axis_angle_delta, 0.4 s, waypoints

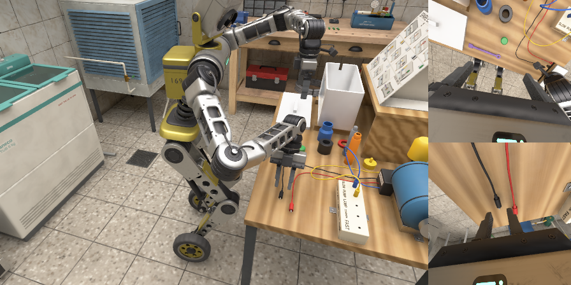R 351 -330 55, -6 -38 -92, 98 -19 1, 31. L 401 -52 286, 0 0 -100, 0 -100 0, 110. Base. Camera 233 -1038 727, -14 80 -59, 99 16 -1

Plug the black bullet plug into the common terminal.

right position: 0.0 0.0 -3.9; rotation: -0.84 0.49 0.25 2.5
left position: 0.0 0.0 0.0
base: 0.0 0.0 0.0
